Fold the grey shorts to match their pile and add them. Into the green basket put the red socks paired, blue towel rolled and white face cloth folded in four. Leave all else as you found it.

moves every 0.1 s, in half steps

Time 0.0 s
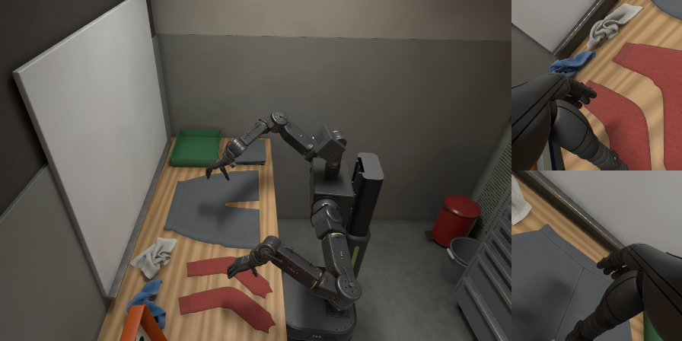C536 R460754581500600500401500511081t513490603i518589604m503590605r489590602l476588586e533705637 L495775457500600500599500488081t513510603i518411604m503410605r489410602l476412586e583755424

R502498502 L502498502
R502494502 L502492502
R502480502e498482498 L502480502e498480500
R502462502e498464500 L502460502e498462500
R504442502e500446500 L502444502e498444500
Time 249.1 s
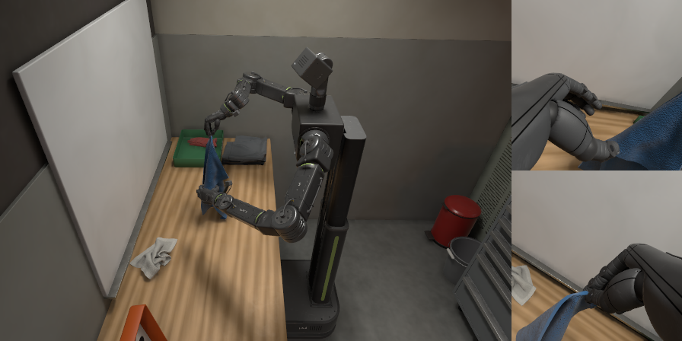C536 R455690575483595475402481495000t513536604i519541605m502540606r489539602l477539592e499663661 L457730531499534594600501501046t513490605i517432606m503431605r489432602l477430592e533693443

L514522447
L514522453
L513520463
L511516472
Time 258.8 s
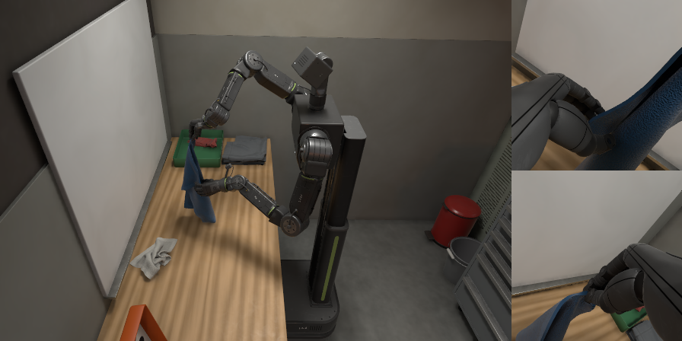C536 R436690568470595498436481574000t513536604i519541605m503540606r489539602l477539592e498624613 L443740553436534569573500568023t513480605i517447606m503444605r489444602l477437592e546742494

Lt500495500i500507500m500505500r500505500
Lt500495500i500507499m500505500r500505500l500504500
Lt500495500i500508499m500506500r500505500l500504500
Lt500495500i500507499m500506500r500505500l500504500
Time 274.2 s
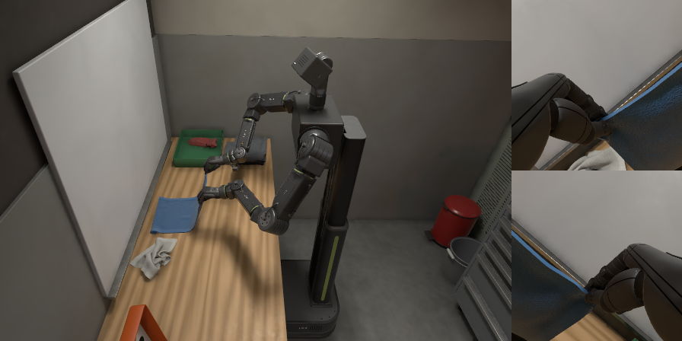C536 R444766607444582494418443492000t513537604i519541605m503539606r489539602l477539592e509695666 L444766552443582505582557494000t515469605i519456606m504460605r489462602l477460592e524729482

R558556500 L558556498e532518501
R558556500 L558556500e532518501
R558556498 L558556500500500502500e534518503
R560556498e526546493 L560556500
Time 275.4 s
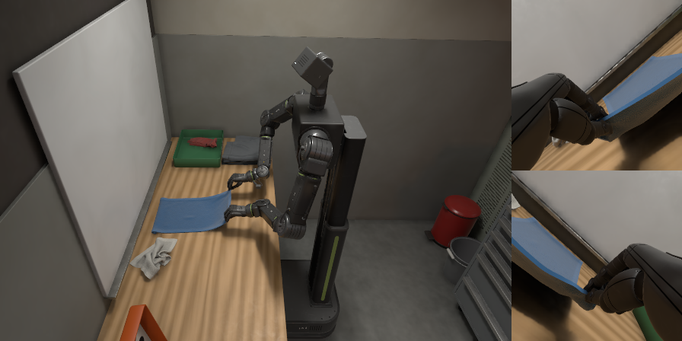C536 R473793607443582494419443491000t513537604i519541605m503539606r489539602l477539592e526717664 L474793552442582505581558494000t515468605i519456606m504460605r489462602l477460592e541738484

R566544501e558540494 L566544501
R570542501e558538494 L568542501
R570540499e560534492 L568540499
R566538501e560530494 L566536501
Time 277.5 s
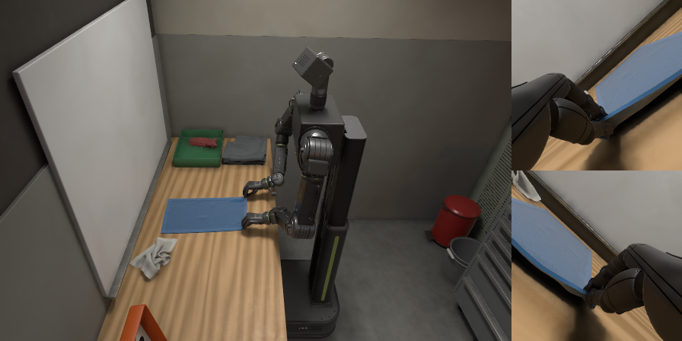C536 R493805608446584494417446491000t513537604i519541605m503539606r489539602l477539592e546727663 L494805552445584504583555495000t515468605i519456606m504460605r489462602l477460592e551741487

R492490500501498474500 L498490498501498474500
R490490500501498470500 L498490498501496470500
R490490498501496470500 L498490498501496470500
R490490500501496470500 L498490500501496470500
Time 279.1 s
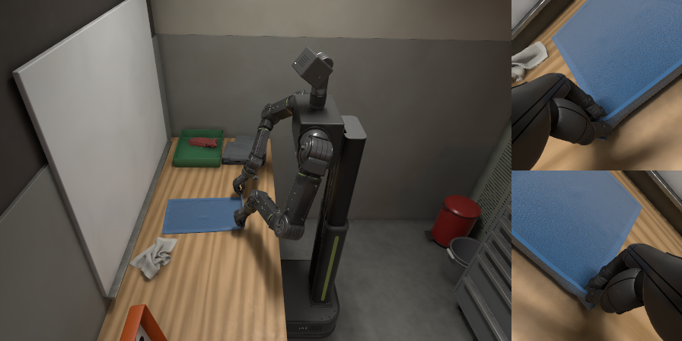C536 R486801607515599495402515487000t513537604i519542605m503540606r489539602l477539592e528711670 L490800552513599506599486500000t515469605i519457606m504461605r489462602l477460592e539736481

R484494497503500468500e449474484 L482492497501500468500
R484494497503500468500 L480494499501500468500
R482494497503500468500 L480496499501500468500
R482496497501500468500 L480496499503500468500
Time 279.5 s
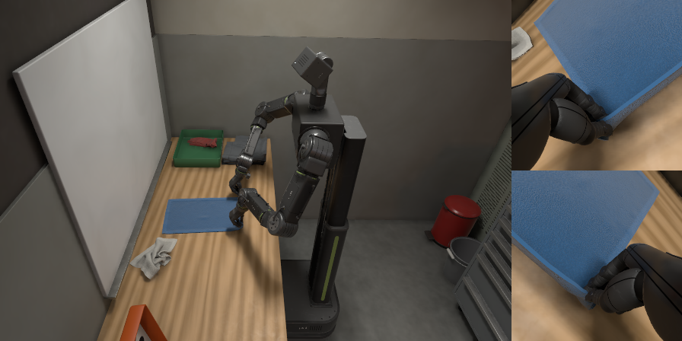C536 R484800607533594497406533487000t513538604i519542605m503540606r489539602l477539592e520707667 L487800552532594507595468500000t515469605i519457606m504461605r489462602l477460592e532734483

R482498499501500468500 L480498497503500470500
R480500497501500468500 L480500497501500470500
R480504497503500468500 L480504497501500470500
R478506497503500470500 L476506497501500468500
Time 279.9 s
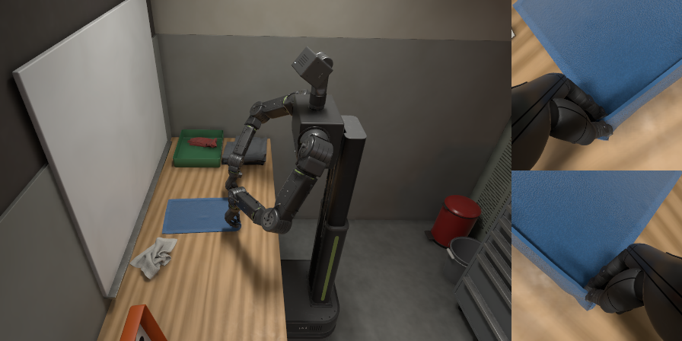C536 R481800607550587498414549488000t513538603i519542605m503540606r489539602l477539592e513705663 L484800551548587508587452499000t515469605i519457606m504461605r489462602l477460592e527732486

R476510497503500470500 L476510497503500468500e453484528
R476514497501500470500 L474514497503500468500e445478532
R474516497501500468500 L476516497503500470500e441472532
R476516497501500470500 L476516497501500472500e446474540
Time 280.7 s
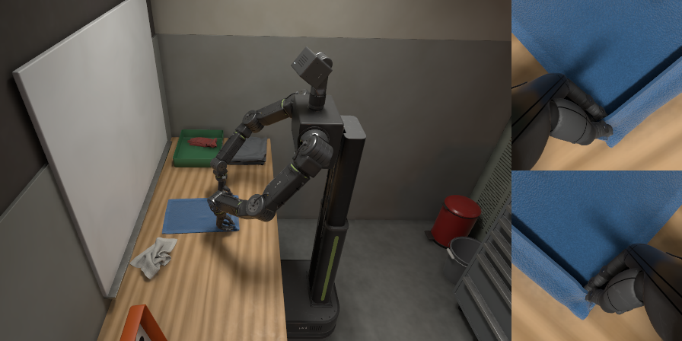C536 R474805606574567499433573489000t513538603i519542606m503540606r489539602l477539592e504710646 L477804551573568510568427498000t515469605i519457606m504461604r489462602l477460592e512726498

hold
hold
hold
Rt505533478i495477487l500501500 Lt504459475i495525486
Rt504524486i497484492m501493495r500503500l499503500 Lt502468483i497517491m500504497r500496500l499497500
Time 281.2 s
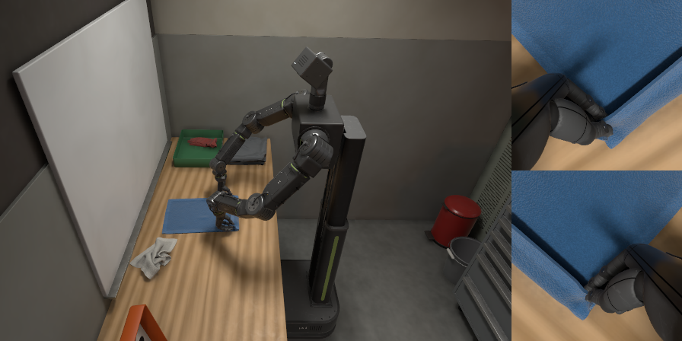C536 R474805606574567499434574489000t513538603i519542606m503540606r489539602l477540592e504711645 L477804551573567510568427498000t515470605i519457606m504461604r489462602l477460592e512726499

Rt501504497i499500499m500505498r500510501l499510500 Lt499488495i499499499m500493500r499489500l499490500
Rt500489501i499510500m499512499r500512500l500514500 Lt498503499i499491500m500489501r500487501l499484501
Rt499485502i499511500m499512500 Lt498507499i499490499m500486501r500492500l500489500
Rt500486502i498508499m499510500r500507499 Lt498509500i499491499m500488501r501493500
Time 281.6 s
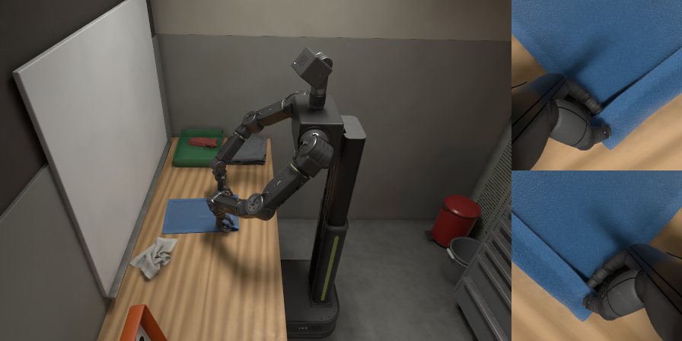C536 R474805606574567499434574489012t513528604i518552606m503552605r489550602l476553592e504711645 L477804551573567510568427498012t513472604i517448605m503448605r489450603l476446592e512726499

Rt500493500i499504499m500504500l501503500 Lt499505500i500496499m500495500l501497499
Rt500499500i500501500m500501500r500503500 Li500499500
Ri500499500 Lm500501500
Lm500501500
Li500501500
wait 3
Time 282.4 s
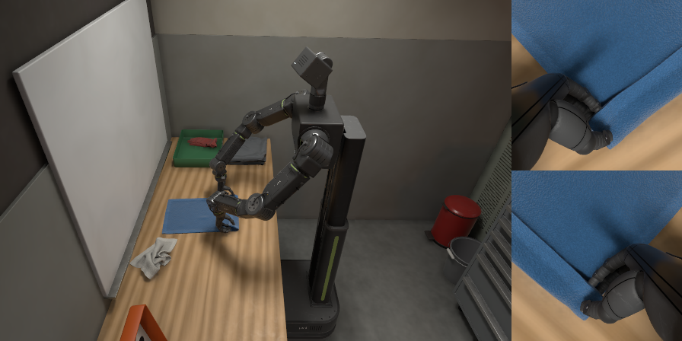C536 R474805606574567499434574489017t513525605i517554605m503554605r489554602l477555592e504711645 L477804551573567510568427498017t512476604i517446605m503446605r490446603l477444592e512726499

R492496500500500502500t500495500i500505500m500505500r500506500l500506500 L494496498t500507500i500493500m500493500r500493499l500493500
R480494499500500504500t500491500i500509500m500509500r500509500l500509500 L482494497500500504500t500508500i500491500m500491500r500491499l500491500
R470488497500500508500m500509500l500508500 L472488497500500506500
R468480497500500512500m500507500 L468482497500500510500
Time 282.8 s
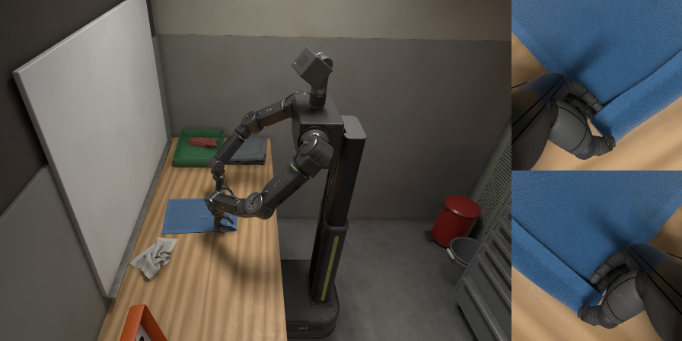C536 R470804606573569499432572489032t512517605i517562605m503561605r489562602l477564592e503711644 L474803551572569510569428498032t512483604i517438605m503438605r490437602l477435592e511726500

R472470493499500520500m500505500 L472472501499500520500m500497500
R480462491499500528500m500502500e497464538 L480464505499500530500m500499500
R492462490499498534500m500499500 L492462508499502536500
R502468488498498538500 L504468512498502538500m500501500
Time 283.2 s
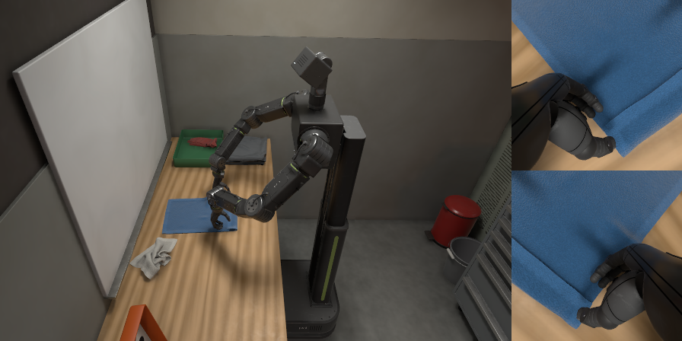C536 R466799605561580499421560488035t512516605i517563605m503564605r489563602l477564592e503706649 L470798551560580509580440498034t512484604i517438605m503437605r490437602l477435592e511724495

R513476486498498538500 L511476514498502538500
R521484485497496538500m500499500 L517484517498502538500
R529488485497496538500 L525488515499504536500
R533492485497496538500 L531490515499506536500
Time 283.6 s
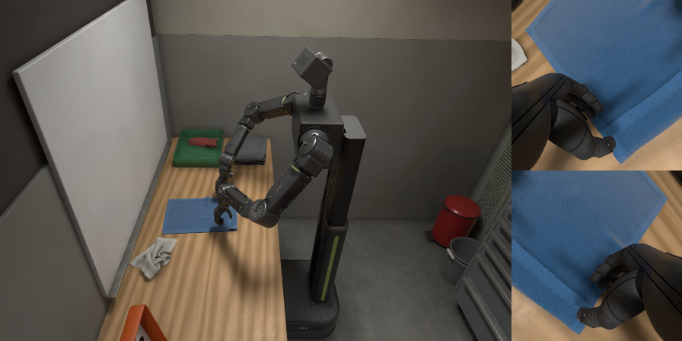C536 R468796603541591499410541486034t512516605i517563605m503563605r489563602l477564592e506703657 L472796554541591507591459497034t512484604i517438605m503437605r490437602l477435592e515726489

R537492487497496538500 L535492515498506538500
R539494488497496538500 L537494513498504538500
R540494492497494538500 L538496511498504538500e531514483
R538498494497496538500 L536496509498504538500
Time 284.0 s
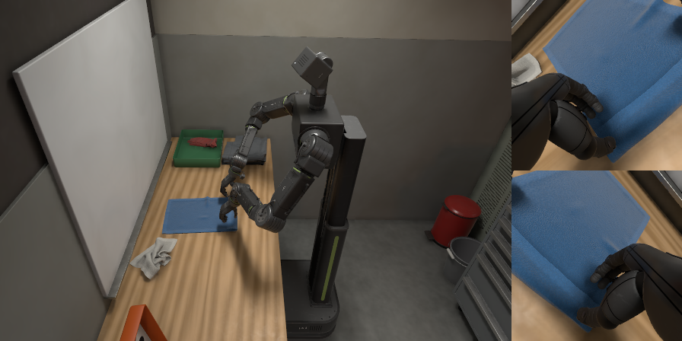C536 R474795601520598498404520482034t512516605i517563605m503563605r489563602l477564592e513706663 L477795556520598505598481495034t512484604i517438605m503437605r490437602l477435592e521729486

R534500497497496538500 L536502505498502538500
R534506499497498538500 L534506503498500538500
R534510499498500538500e550534512 L534512501498500538500
R534514501498500538500e550534508 L534514501498500538500
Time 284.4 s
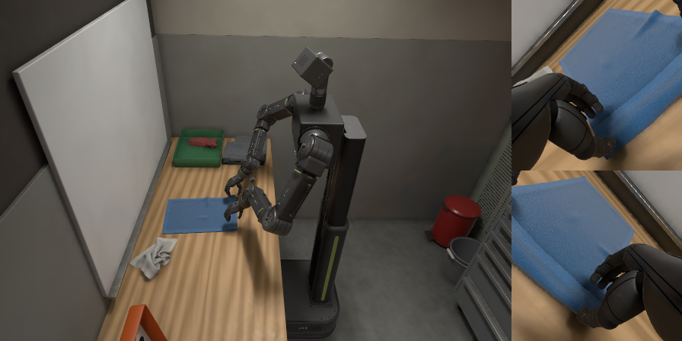C536 R479797601499600497402498482034t512516605i517563605m503563605r489563602l477564592e523711666 L481797557498600503600503494034t512484604i517438605m503437605r490437602l477435592e527732484

R532518501497500538500e546534502 L534518501499500536500
R530518501497500534500 L532518501499500532500
R524516501497500528500 L526518501499500526500
R518512501499500520500 L520514501499500520500
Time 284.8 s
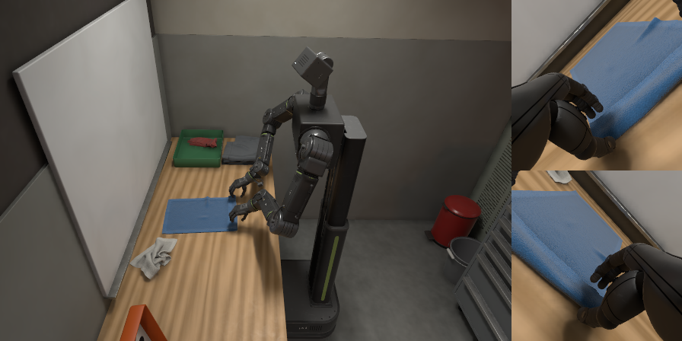C536 R483800601480598495404480482034t512516605i517563605m503563605r489563602l477564592e530716667 L486800557480598502598520494034t512484604i517438605m503437605r490437602l477435592e534735485

R512508498500500512500 L512508498500500512500
hold
L502500498
hold
hold
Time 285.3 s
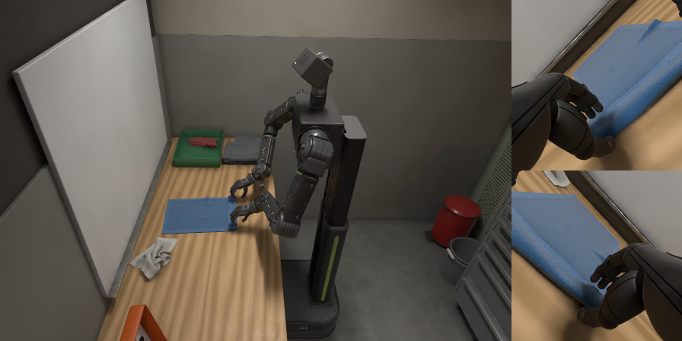C536 R483800601477597495405476482034t512516605i517563605m503563605r489563602l477564592e532718666 L486800557476597502597524494034t512484604i517438605m503437605r490437602l477435592e536736485

hold
R498502500 L500504500
R496508500 L498508500500500498500
R490514500500500498500 L494514498
R488518500500498496500 L492518498500500496500
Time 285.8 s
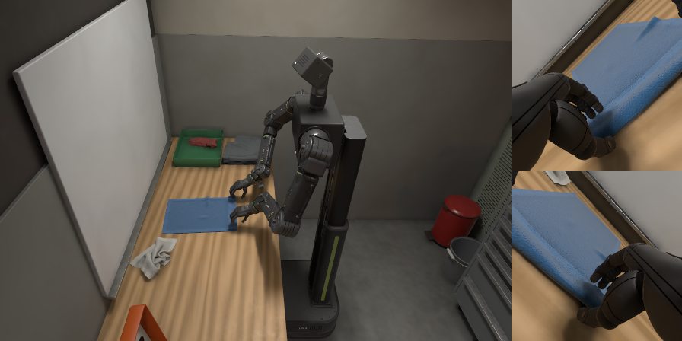C536 R482802601477597495404477482034t512516605i517563605m503563605r489563602l477564592e532719666 L486802557477597502597523494034t512484604i517438605m503437605r490437602l477435592e536736486

R486520497500498494500 L490520498500500494500
R486520497502500494500 L490520500500500494500
R488518498502500494500 L492520500500500494500
R488516500 L492518500
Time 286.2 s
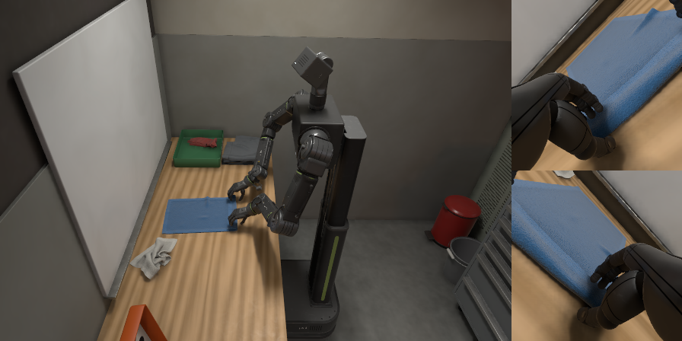C536 R480806601481598496404480481034t512516605i517563605m503563605r489563602l477564592e530720663 L484806557480598502598520494034t512484604i517438605m503437605r490437602l477435592e535737487

R492514500500500496500 L494514498500502496500
R494510498 L496510498e488496504
R498506498
hold
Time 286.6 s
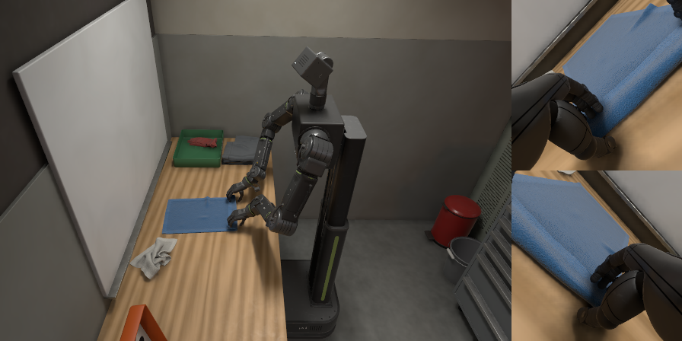C536 R479807601482598495403482481034t512516605i517563605m503563605r489563602l477564592e529720662 L483807557482598502598518494034t512484604i517438605m503437605r490437602l477435592e533736488

hold
hold
R496498500500500496500t500503500i500497500m500498500r500497500l500499500 L498500500500500496500t501498500i500502500m500502500r500502500l500503500
R492498500500500492500t500506500i500495500m500495500r500495500l500497500 L492500500500498492500t501496500i500504500m500504500r500504500l500505500
R488498500500500488500i500495500r500495500 L488500500500498488500m500504500l500505500
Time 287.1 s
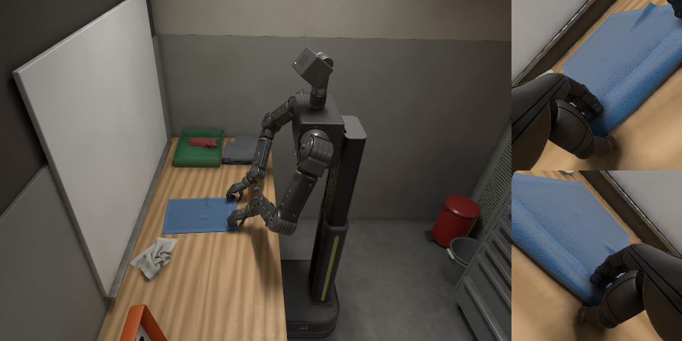C536 R478808601484599495403483481030t512518605i517560605m503560605r489560602l477563592e528720662 L483808557484599502598517494030t513482604i517439605m503439605r490439602l477438592e533736488

R488498498500500488500t500505500i500495500m500496500r500495500l500497500 L488498498500498488500t500496500i500504500m500504500r500504500l500505500
R488496498500500488500t500505500i500495500m500496500r500495500l500496500 L488496498500500488500i500504500m500504500r500504500l500505500
R492496498500500488500t500505500i500495500m500496500r500495500 L490496498500500488500t500497500m500504500r500504500l500505500
R492496500500500488500t500504500i500495500m500496500r500495500l500496500 L492496498500500488500t500497500i500503500m500504500r500504500l500505500
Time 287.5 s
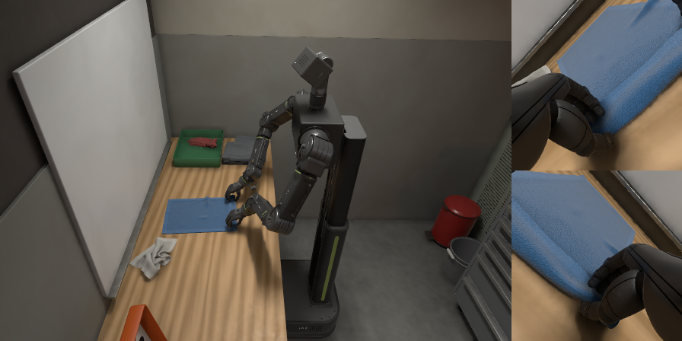C536 R476807601491600496402490481017t513524605i517554605m503555605r489554602l477559592e525718662 L480807557491600503599509494021t513478604i517444605m503445605r490444602l476444592e530735488

R494498500502500488500t500505500i500495500m500496500r500495500l500495500 L494498498500500488500t500497500i500503500m500504500r500504500l501505500
R494496500502500488500t500505500i500495500m500496500r500495500l500494500 L494496500500500488500t500497500i500503500m500504500r500504500l501505500
R496496498502500488500t500506500i500494500m500495500r500495500l500494500 L494496500502500488500t500497500i500503500m500504500r500504500l500505500
R496494498500500488500t500507499i500494500m500495500r500495500l500494500 L496496500502500488500t500496500i500503500m500504500r500504500l500505500
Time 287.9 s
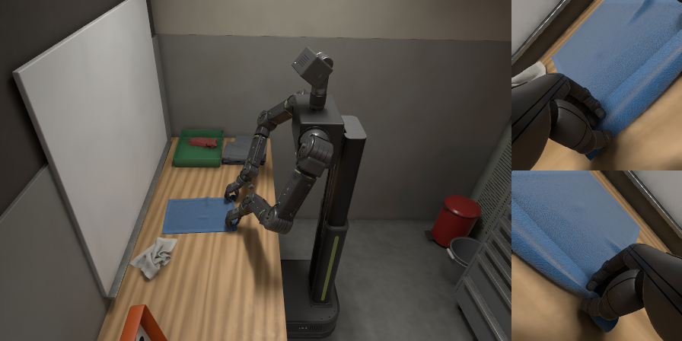C536 R475807601498600497402498481011t513527605i517549606m503552606r489548602l477552592e522717661 L479807557498600503600502494014t513475604i517448605m503449605r490449602l477450592e528734488

R496496498500500488500t500508499i500493500m500494500r500495500l500494500 L498496498500500488500t500496500i500503500m500504500r500504500l500505500
R496494500500500488500t500504499i500493499m500493499r500495500l500494500 L498494498500500488500t500496500i500504500m500504500r500504500l500505500
R498496500500500488500i500492498m500492499r500494500l500494500 L498494498500500488500t499496500m500505500r500504500l500505500
R500496500m500492499r500494500l500494499 Lt499496500i500504500m500505500r500504500l500505500
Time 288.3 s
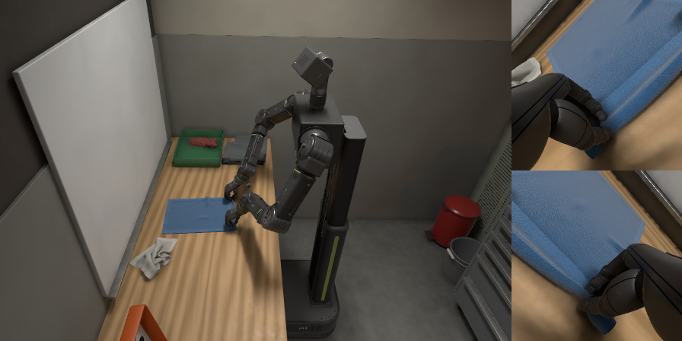C536 R475806601505600497402505481007t514526606i518544606m503548607r489542603l477545592e520715661 L479806557505600504600495495005t513471604i517452605m503454605r490454602l476456592e526733488

Rm501492498l500495499 Lt500495500i500504500m500505500r500504500
R502498498500500498500m501491498 Lt500495500i500504500m500505500r500504500
Rt500523493i499491496m501492496 Lt500494500i500505500m500506500r500504500
Rt503537483i498483492m501488493 Lt500492499i500506499r500505500
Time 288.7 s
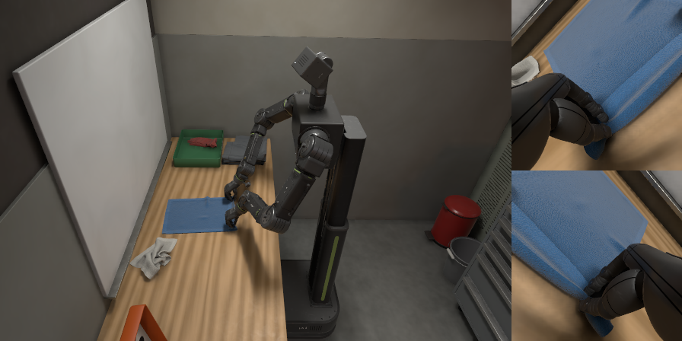C536 R475806601507600497402507481005t515525606i518541605m503545608r489538603l477540591e519714661 L479806557507600504600493494001t513470606i518454606m503458607r490458602l476460592e526733488

Rt505546473i496478487m502485491 Lt500495499i500507498
Lt501486496i499507498m501506497
Ri497476486 Lt503471487i498514494m501509494
Lt505459476i498520489m502513491
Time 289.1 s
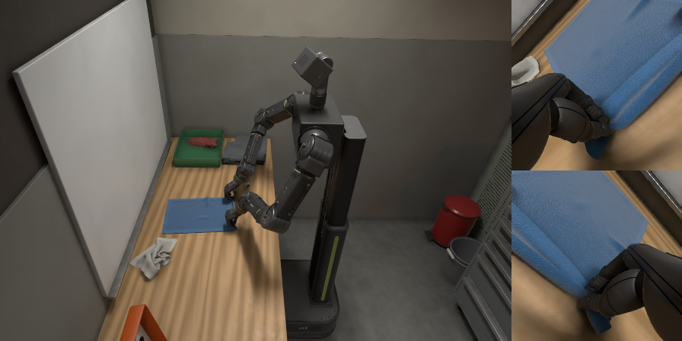C536 R475806601508600497402507481002t515529605i518542606m501544607r489538603l477540591e519714661 L479806557507600504600493494000t512464605i518458605m503462606r490462602l477460592e526733488

Lt506462474i497521488m502511493
Lt507468477
Lt507473480
R500500500
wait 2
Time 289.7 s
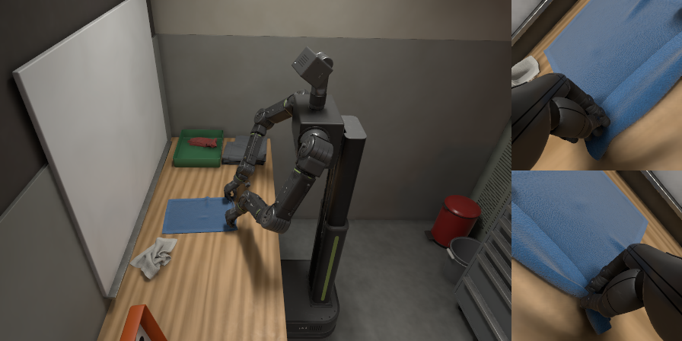C536 R474806601508600497402507481002t515529605i518542606m501544607r489538603l477540591e519714661 L479806557507600504600493494000t512453600i518460604m504464604r490462602l477460592e526733488

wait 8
Lt506476482
hold
Li497518490
L502494500t505481487i498514493m500500499r499496501l499497500
L502486500500500502500t503503499i500497499m499490502r499487502l498489502
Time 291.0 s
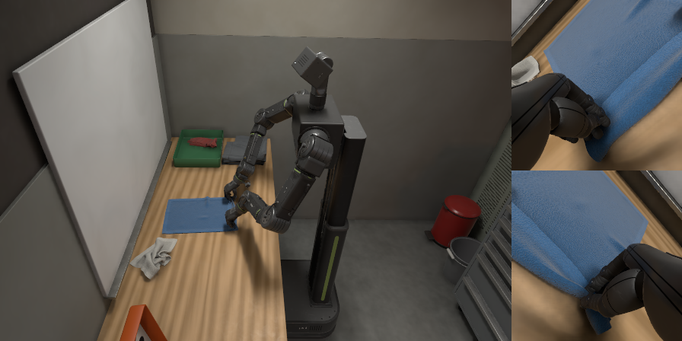C536 R474806601508600497402507481002t515529605i518542606m501544607r489538603l477540591e519714661 L479806557507600504600493494000t512452600i518460605m504468602r489461602l476459592e526733488

L504476498500500506500t502526505i501479502m499471505r499475501l499479501
L506470498500500510500t501532505i500478501m499470505l501479500
L510474498500500512500t501532506i500479501m499473506r501488499
L514482501499500514500t499524503i499488500r501493499l501493499
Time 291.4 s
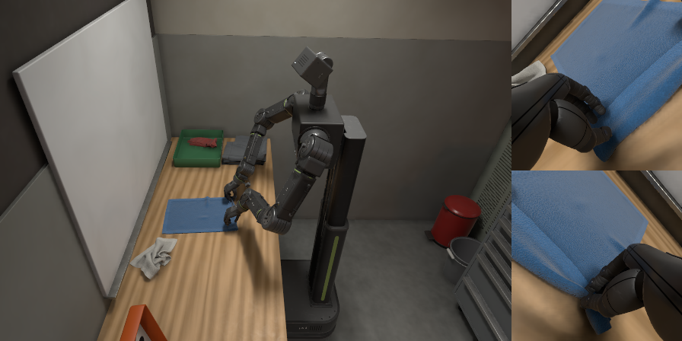C536 R474806601508600497402507481002t515529605i518542606m501544607r489538603l477540591e519714661 L479802557502600504600498494024t513477604i518440606m503442605r489438603l476437593e527733486

L518494501499500514500i499495500m500493500r501496499l501495499
L522500501499500516500e514506497
L524504501499500516500
L524504501499502514500
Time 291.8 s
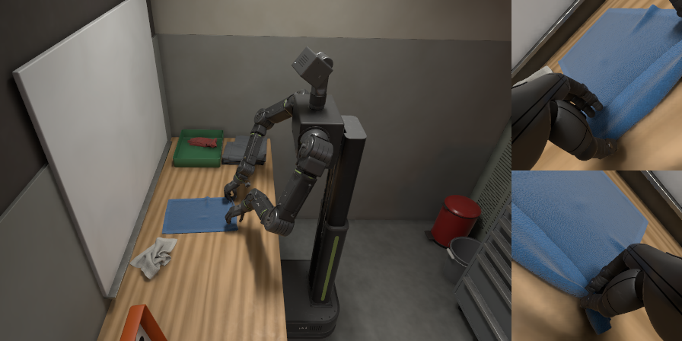C536 R474806601508600497402507481002t515529605i518542606m501544607r489538603l477540591e519714661 L482801557494600503600507494039t513486604i518435606m503435605r490434602l477432592e530734485

L518504501
L510502500500500504500
hold
hold
